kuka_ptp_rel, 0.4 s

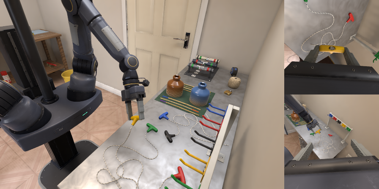R joints -8 -51 -11 114 19 66 107, 245 -245 474, 74 56 -38, 68 -63 38, 110. L joints -55 36 -61 118 81 36 10, 491 88 160, 48 -44 -76, 81 -13 58, 69. Torso joints 515. Base. Camera 777 -297 601, -46 69 -56, 83 56 2

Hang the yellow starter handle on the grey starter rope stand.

R: PTP_REL {A1 0.00, A2 -0.02, A3 -0.01, A4 0.06, A5 -0.01, A6 -0.03, A7 -0.02}
L: PTP_REL {A1 -8.20, A2 2.42, A3 -3.70, A4 -6.60, A5 -7.55, A6 -7.46, A7 -10.07}
L: GRIP(59.1)
